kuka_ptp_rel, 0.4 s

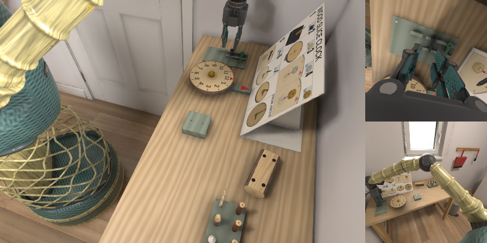R joints 126 4 30 71 151 64 154, 901 -38 87, -1 0 -100, 83 -56 0, 31. Torso joints 471. Base. Camera 497 -782 687, 15 57 -81, 96 -28 -3

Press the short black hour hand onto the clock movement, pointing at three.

PTP_REL {A1 -4.41, A2 -2.55, A3 0.50, A4 -5.52, A5 -0.58, A6 0.61, A7 2.11}
